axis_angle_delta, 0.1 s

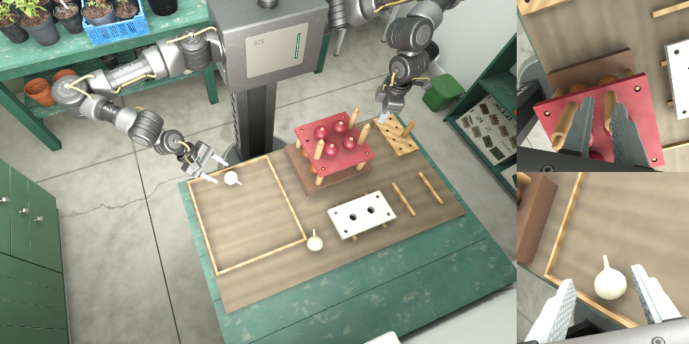R 385 -305 135, 29 58 -76, 54 -76 -38, 58. L 459 232 282, 1 0 -100, 87 -49 1, 19. Base. Camera 910 -359 1068, -45 17 -88, 36 93 0

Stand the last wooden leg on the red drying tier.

right position: 0.0 0.0 0.0; rotation: -0.82 -0.54 -0.19 0.1
left position: -0.5 4.2 0.0; rotation: 0.97 0.18 0.17 0.1
base: 0.0 0.0 0.0
